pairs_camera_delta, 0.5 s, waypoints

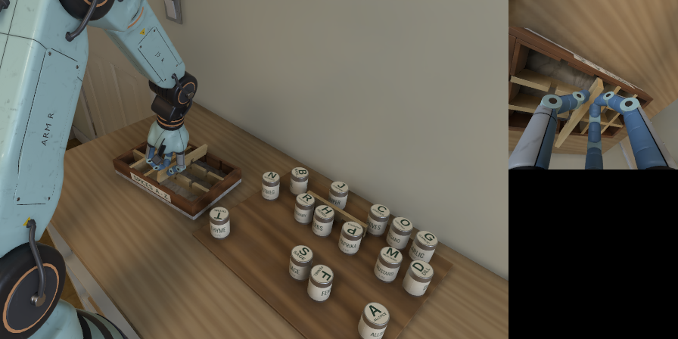R -220 -5 958, -22 67 70, -77 -56 29, 4, tips 0 -13 146, 5 7 143, -5 6 144. Base. Camera 678, 1 -78 -62

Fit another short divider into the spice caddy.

position x=+1 y=+2 z=+4 rotation rx=+0.2 ry=+1.5 rz=+0.9 grip=+18 thumb thumb_x=+0 thumb_y=+25 thumb_z=-17 index index_x=-25 index_y=-17 index_z=-23 middle middle_x=+25 middle_y=-17 middle_z=-22 | base forward=+0 left=+0 turn_left=+0.0
